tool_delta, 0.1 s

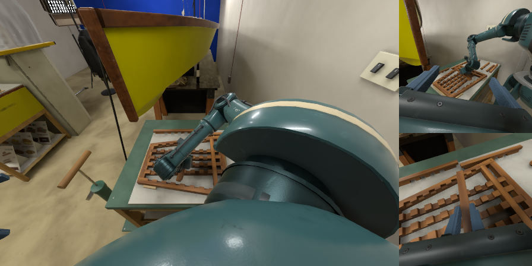R -63 519 389, 23 65 73, 97 -10 -22, 19. L -391 277 91, 78 7 62, 60 21 -77, 110. Base. Head -53 43. Camera 612, 0 69 73, 100 0 0

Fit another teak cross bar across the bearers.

R502448496513502488481 L500500500 B500500500
